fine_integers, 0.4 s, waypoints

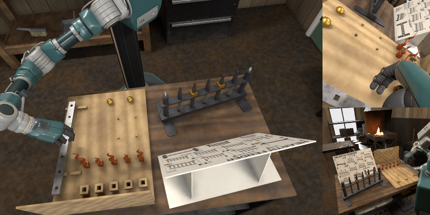R 277 -606 79, 0 1 -100, 72 69 1, 33, tips 14 23 124, 24 71 125, 6 71 126, -10 40 66, -22 39 60. Base. Camera 799 -569 823, -39 36 -85, 72 70 -4
27705,-60619,7903,-12344,-28872,-213,3283,1438,2278,12431,2405,7064,12544,650,7057,12558,-971,3997,6611,-2153,3932,5960,0,0,0

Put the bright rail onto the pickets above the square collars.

27063,-61770,5681,-11289,-29302,-43,3303,1401,2325,12436,2407,6993,12549,652,7053,12561,-975,4014,6545,-2110,3900,5921,-2,-3,0
